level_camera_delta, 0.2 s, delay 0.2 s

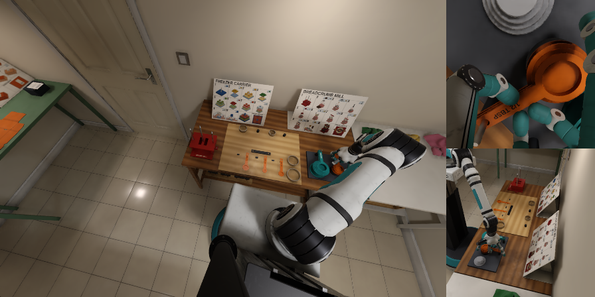R 750 905 383, 7 100 -1, -98 7 18, 16, tips 0 -16 132, 94 -31 143, 9 13 132, -9 13 132, -94 -31 143. Base. Camera 964, 0 88 47, 100 0 0

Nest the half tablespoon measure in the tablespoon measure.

R500500500500500500505t500498500i500500500m501502500r498503500l500500500 B500500500
